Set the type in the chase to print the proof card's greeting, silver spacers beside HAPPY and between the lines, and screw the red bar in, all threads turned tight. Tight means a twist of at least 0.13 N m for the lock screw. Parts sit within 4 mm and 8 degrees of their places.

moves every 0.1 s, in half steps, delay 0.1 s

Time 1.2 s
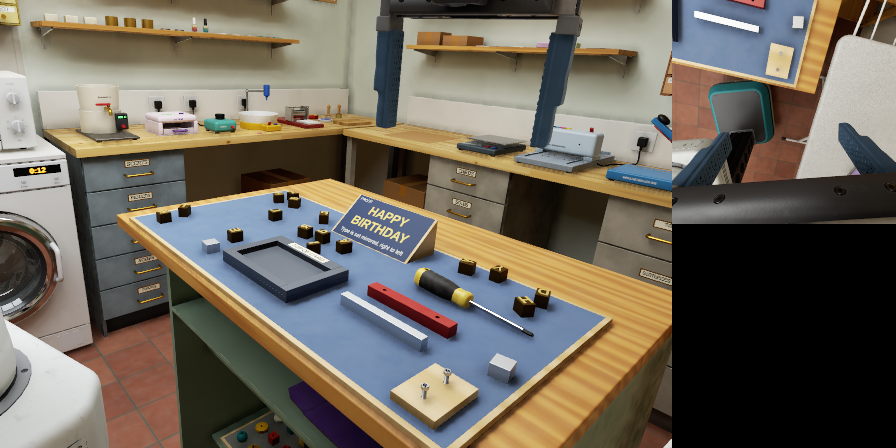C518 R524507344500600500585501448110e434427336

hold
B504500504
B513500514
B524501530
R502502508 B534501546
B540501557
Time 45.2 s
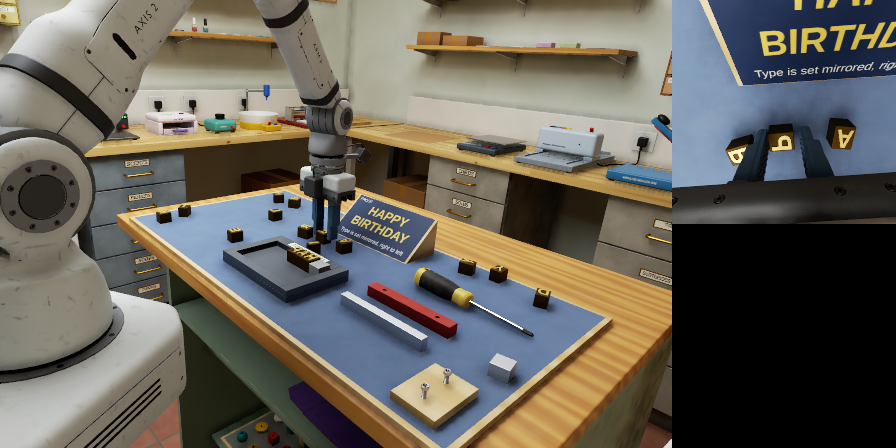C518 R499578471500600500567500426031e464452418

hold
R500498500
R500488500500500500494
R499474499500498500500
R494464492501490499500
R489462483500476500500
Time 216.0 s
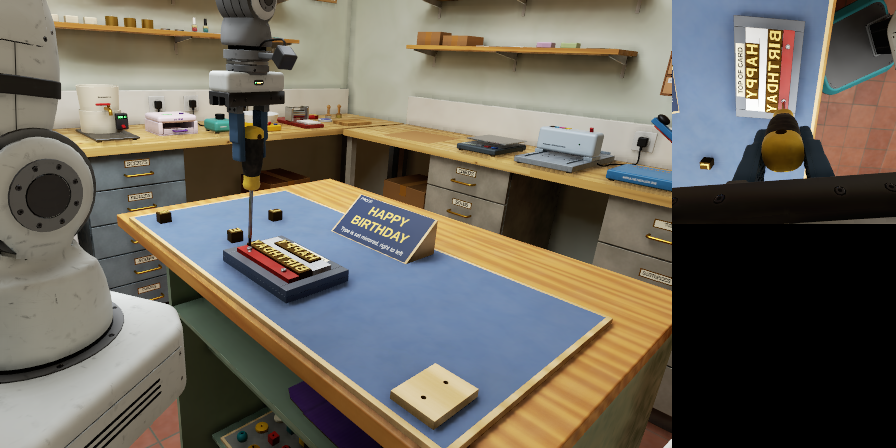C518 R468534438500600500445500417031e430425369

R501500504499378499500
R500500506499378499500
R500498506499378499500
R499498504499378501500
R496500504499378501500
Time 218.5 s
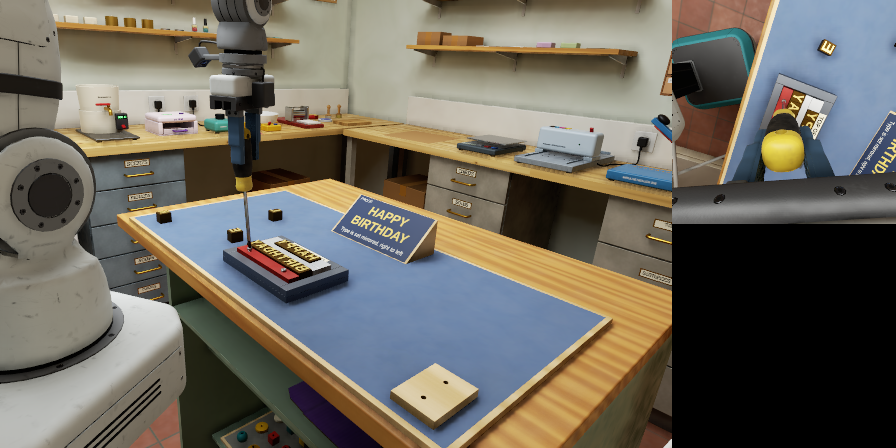C518 R466535440500600500549500587031e431425370

R506502503501624499500
R506502500501624499500
R506502500501624499500
R507502499500626500500
R507502499500626500500
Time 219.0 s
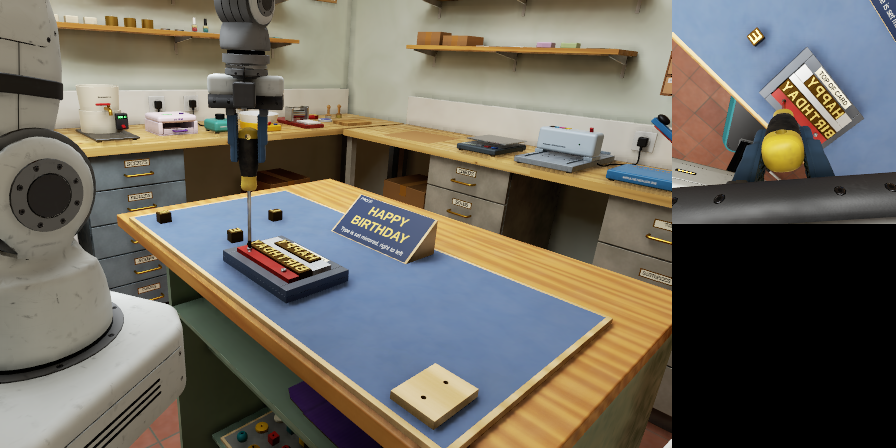C518 R467535440500600500600500495031e431426371

R506502497500624500500
R504502496500624500500
R503502494500624500500
R501502496500624500500
R500502494500626500500
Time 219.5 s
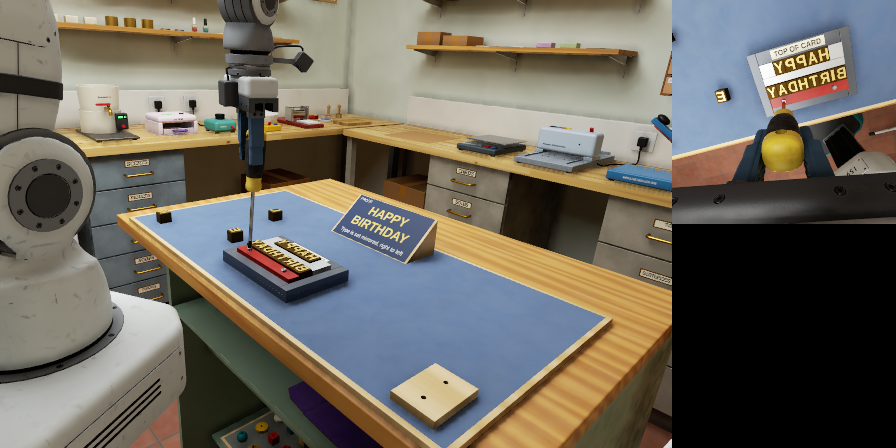C518 R468535439500600500541501409031e431426371

R500502494500626500500
R497502494500624500500
R497502494500624500500
R496502496500624500500
R497502497500624500500
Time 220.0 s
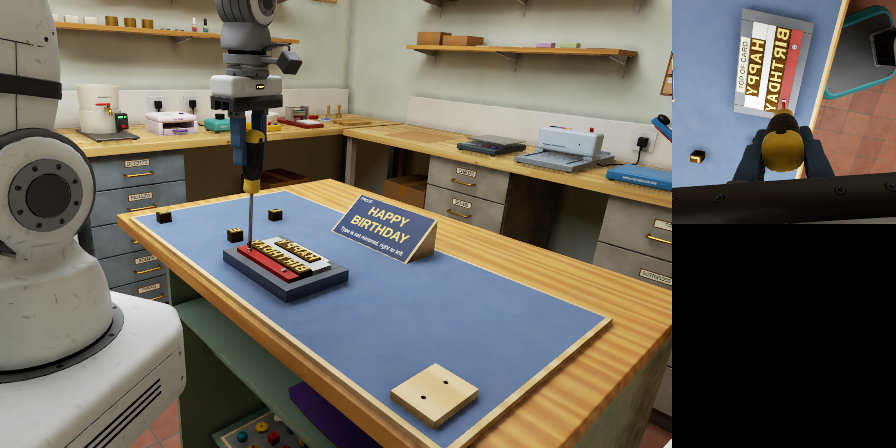C518 R468535438500600500445500416031e431425370

R496502499500624500500
R494502500500624500500
R494502500500616500500
R497494500500574500500
R500488500500522500500
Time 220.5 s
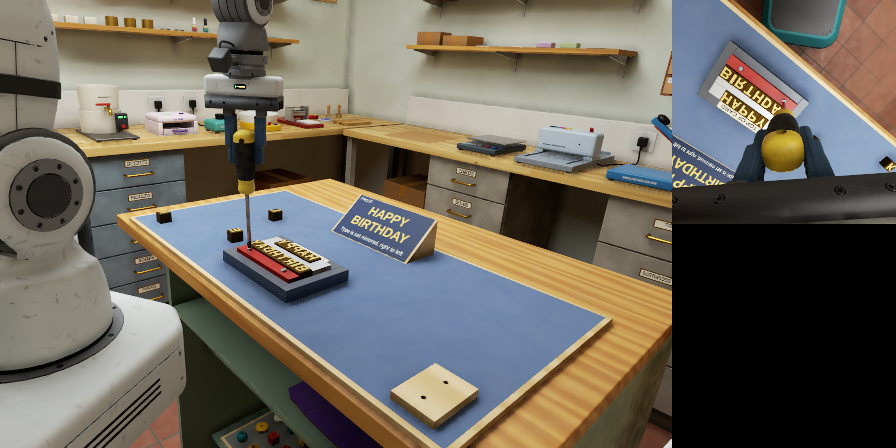C518 R467535438500600500402500518031e430425369

R501488499500458500500
R504494499500406500500
R506498500499382499500
R504500501499378499500
R504500501500378500500
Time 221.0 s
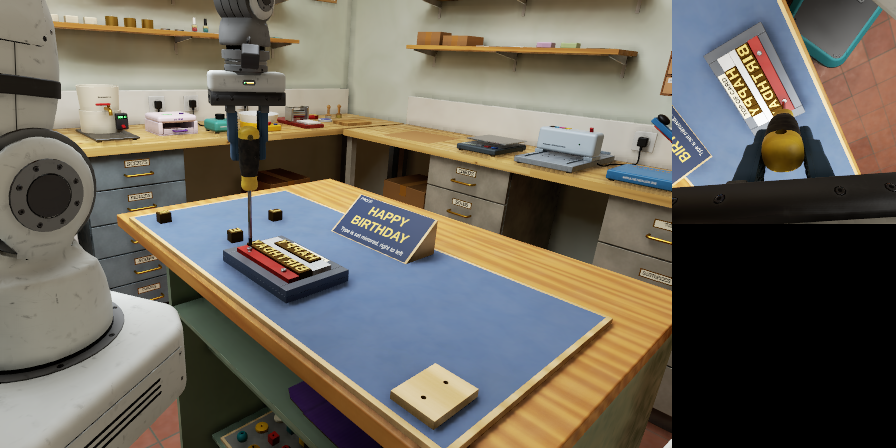C518 R468534438501600500409501458031e430425369

R504500501499378501500
R504498504497378500500
R503498506499378499500
R501500504500378500500
R501500504500378500500
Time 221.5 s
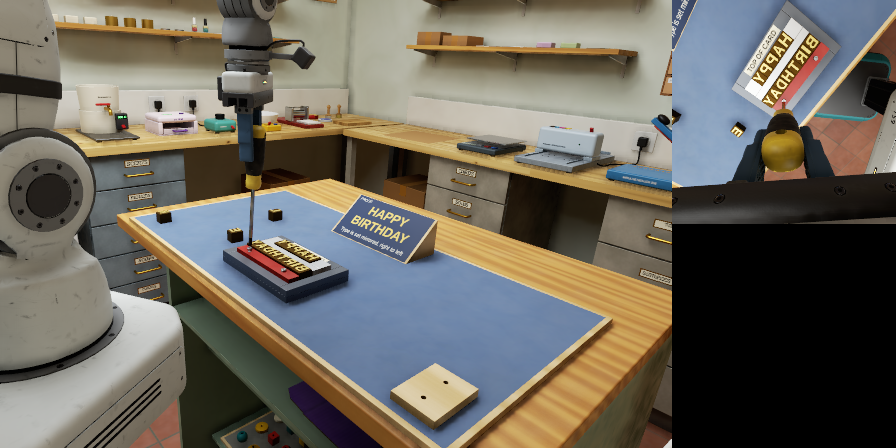C518 R468533439500600500497500400031e431425370

R500500506500378500500
R497498506499378499500
R496498504499378499500
R494500503497378500500
R496500501497378500500
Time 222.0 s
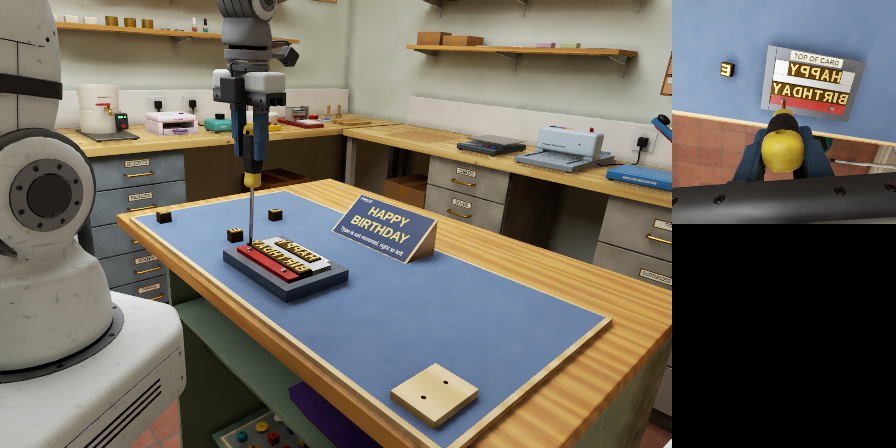C518 R468533440500600500588500452031e431425370

R496500501500378500500
R494498500500378500500
R494498497500378500500
R496500499499378499500
R497500497499378499500
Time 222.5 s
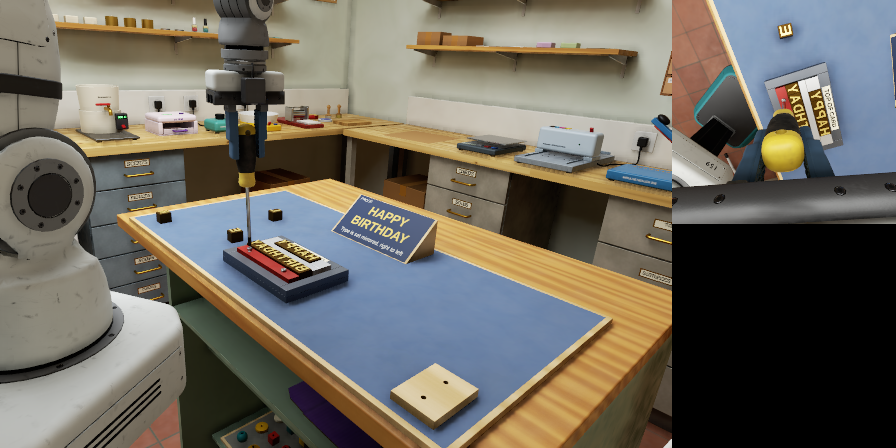C518 R467533440500600500582500557031e431425370

R496500496500378500500
R496500496499386501500
R500506497500426500500
R500512500500470500500
R500510500
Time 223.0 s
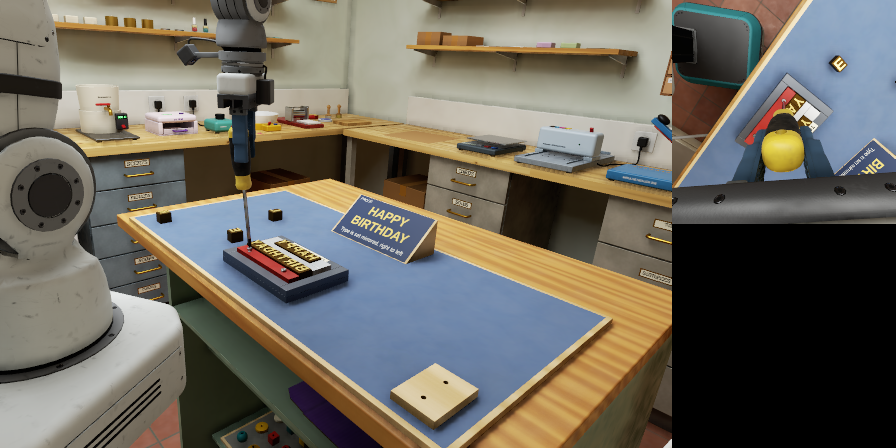C518 R466535439500600500508500600031e430425370

hold
hold
R501502501500550500500
R503502503500600500500
R504502504501622499500
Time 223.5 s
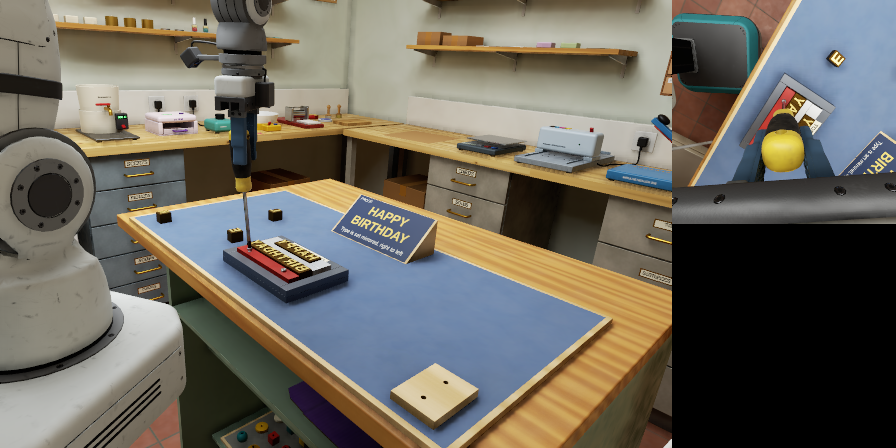C518 R466535439500600500519500598031e431425370

R504502504501624499500
R506502503500624500500
R507502501500624500500
R506502500501624499500
R506502497501624499500
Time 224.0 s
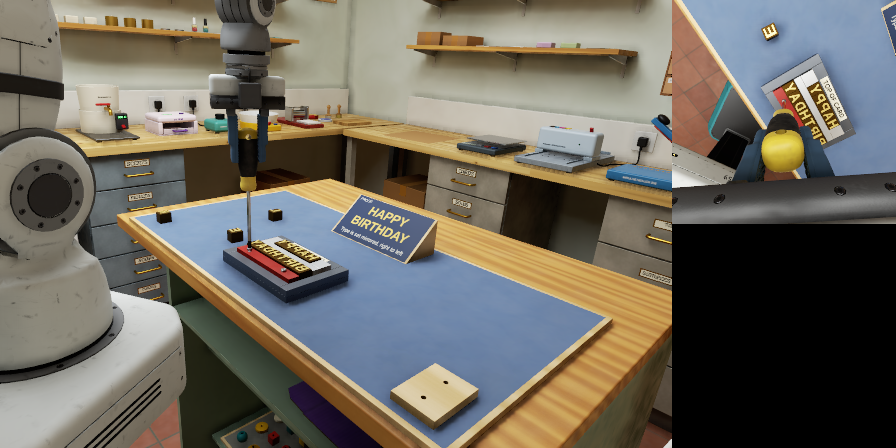C518 R467535440500600500599500517031e431426371

R506502497501624499500
R506502497500624500500
R504502496500624500500
R504502496500624500500
R503502494500624500500
